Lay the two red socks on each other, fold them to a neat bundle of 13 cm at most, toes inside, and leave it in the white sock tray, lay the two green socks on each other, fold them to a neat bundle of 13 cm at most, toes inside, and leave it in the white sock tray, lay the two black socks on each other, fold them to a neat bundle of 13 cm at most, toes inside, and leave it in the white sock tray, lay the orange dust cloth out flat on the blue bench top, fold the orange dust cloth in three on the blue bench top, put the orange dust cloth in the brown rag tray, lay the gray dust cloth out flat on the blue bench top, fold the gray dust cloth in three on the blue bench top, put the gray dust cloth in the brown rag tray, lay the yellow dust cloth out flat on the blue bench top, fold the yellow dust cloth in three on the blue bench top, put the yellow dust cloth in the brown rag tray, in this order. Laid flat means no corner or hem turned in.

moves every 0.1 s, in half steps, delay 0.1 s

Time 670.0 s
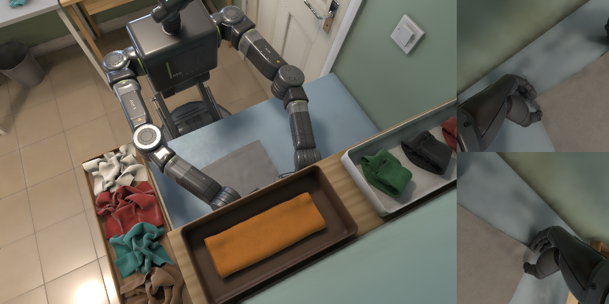C567 R497753291481594527541533415036t515521624i521572625m504573625r488573622l472574609e433697347 L549753317477594524460468586036t515479624i521428625m504428625r487428622l472426610e545703406

R496490498 L502490500498500496500
R496488498496500498500 L502490502
R496488500496500498500 L502488502496500496500
R496488500496500498500 L502488502
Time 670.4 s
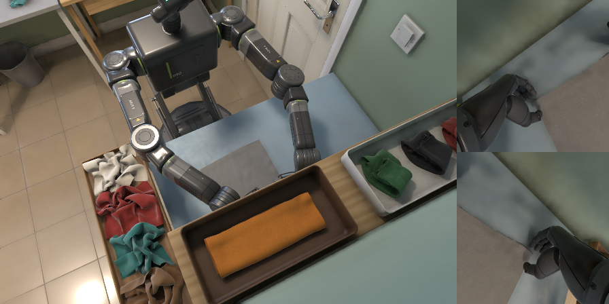C567 R497751290482595525542530414036t515521624i521572625m504573625r488573622l472574609e431696346 L550751317479595523459470586036t515479624i521428625m504428625r487428622l472426610e545703406

R496486500496500496500 L502486502496498496500
R498486502 L500486502
R496486502496500498500 L500486502496500498500
R498490502 L500488502496500498500
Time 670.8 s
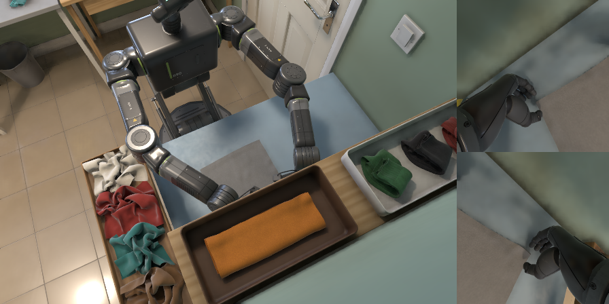C567 R497749289484596522543527414036t515521624i521572625m504573625r488573622l472574609e428695345 L551749317481596521458473587036t515479624i521428625m504428625r487428622l472426610e547702407

R498492502498500498500 L500490504
hold
hold
hold
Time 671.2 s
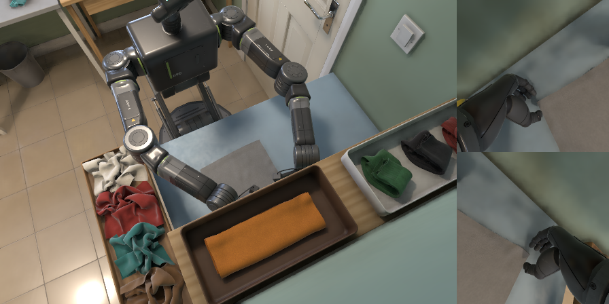C567 R497748289485596522543526414036t515521624i521572625m504573625r488573622l472574609e427695344 L551748317482596520458474587036t515479624i521428625m504428625r487428622l472426610e547702408

R492488503498500498500t500498500i500502500m500502500r500502500l500502500 L499486506498500498500t500502500i500498500m500498500r500497500l500497500
R487476507494500495500 L499476512495500493500e519488514
R481464512491500491500 L498464522493500491500
R476460522491500491500 L495460530491500491500
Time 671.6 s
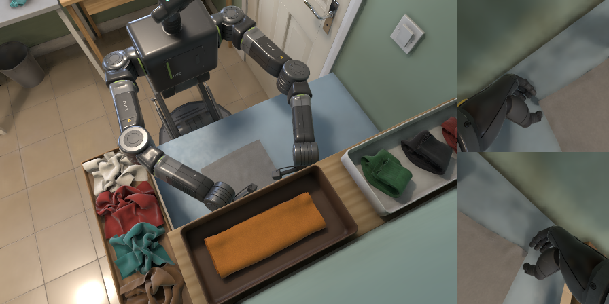C567 R496746290487597519544523413039t515520624i521574625m504574625r488575622l472576609e424694343 L551745318485597518457477587039t515480624i521426625m504426625r487425622l472423610e549701409

R473460525491500491500 L492462535491500491500
R473468529491500491500 L488468537491500493500
R472476533491500493500 L484476538491500493500
R472482537492500495500 L481482542493498493500
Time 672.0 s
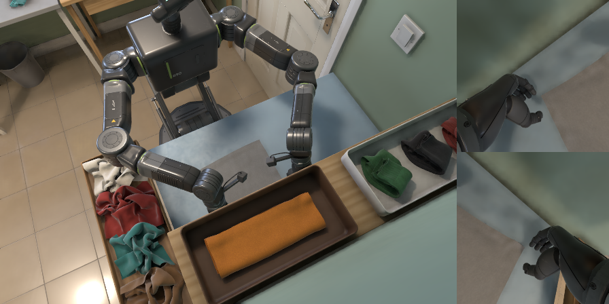C567 R490739295494599512545513412040t515519624i521574625m504574625r488575622l472576609e407689340 L549738325491599510456487589040t515481624i521426625m504426625r487425622l472423610e559699419

R471484543492500495500 L477486548493498493500
R467486549492500495500 L474488552492500495500
R464490554492500497500 L470490555494500495500e526496539
R464490558494500497500 L467490561494500495500e524492539
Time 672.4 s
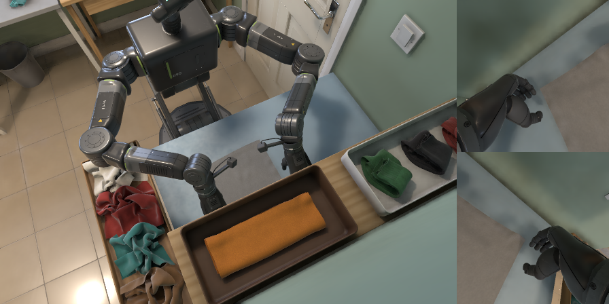C567 R484736304497600506545506411040t515519624i521574625m504574625r488575622l472576609e396687339 L545736335495600505454493589040t515481624i521426625m504426625r487425622l472423610e565699427

R463490562494500497500 L465490567495500493500
R461492568494500497500 L464492571494500495500
R461494568496500498500 L464494569
R465496565496500498500 L467496565498500498500
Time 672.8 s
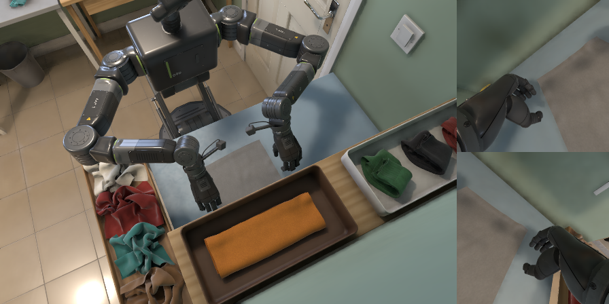C567 R477735317499600501545502411040t515519624i521574625m504574625r488575622l472576609e386686340 L538735348499600501454499589040t515481624i521426625m504426625r487425622l472423610e570698436

R472496553 L472498553498502498500
R480498540 L480498540
R488498521500500500500 L488498521500500500500
R495498510 L495498510
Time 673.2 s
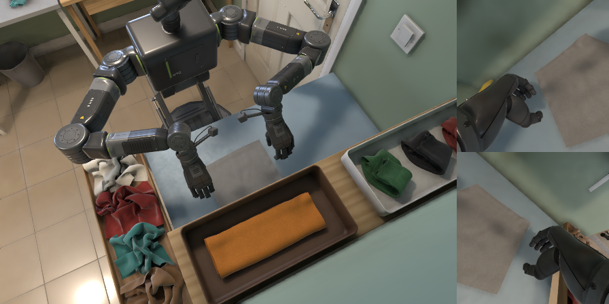C567 R473735324500600500545500411040t515519624i521574625m504574625r488575622l472576609e382686341 L534735356500600499455500589040t515481624i521426625m504426625r487425622l472423610e572699439

hold
hold
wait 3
R500498500
hold
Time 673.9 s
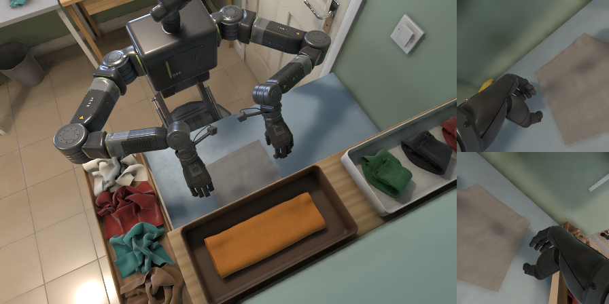C567 R472735325500600500545500411040t515519624i521574625m504574625r488575622l472576609e381686341 L534735356500600500454500589040t515481624i521426625m504426625r487425622l472423610e572699440

hold
hold
R498504518t500501500m500499500 L489504513r500501500l500501500
R498512534498498500500e498496500 L477514526498500498500
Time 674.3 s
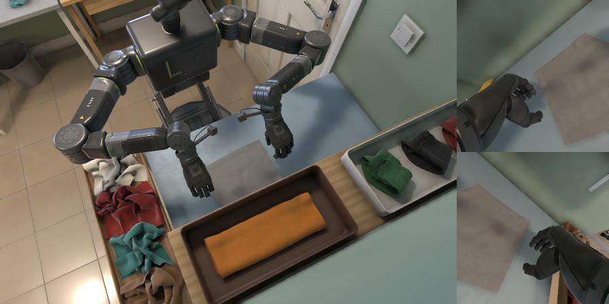C567 R472735326500600500545500411040t515519624i521574625m504574625r488575622l472576609e381686341 L533735357500600500454500589040t515481624i521426625m504426625r487425622l472423610e572699440

R497522550496498498500 L466522539496498498500e503506506
R496526560496498498500 L459528546t500499500e503508506
R495532562496498498500 L457530548496498500500
R498530558 L459530544496498498500
